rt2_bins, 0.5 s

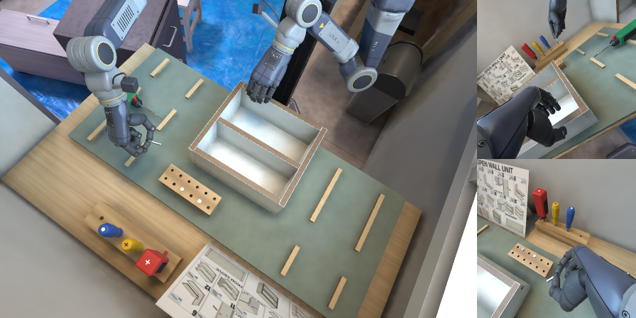R 635 -124 188, -31 46 -83, 95 9 -30, 0, tips 18 37 106, 19 55 107, 6 45 63, -10 43 56, -22 42 51. L 333 28 168, 0 -4 -100, -100 7 -1, 34, tips 15 -22 124, 21 -71 125, 4 -71 125, -12 -71 122, -28 -74 109. Base. Camera 798 170 840, -34 -12 -93, -49 87 7

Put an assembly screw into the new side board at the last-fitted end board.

0 118 127 122 150 157 96 254 128 128 128 128 128 128 128 128 128 128 128 128 128 128 128 127 127 92 134 135 133 165 128 128 128 128 128 128 128 128 128 128 128 128 128 128 128 128 128 128
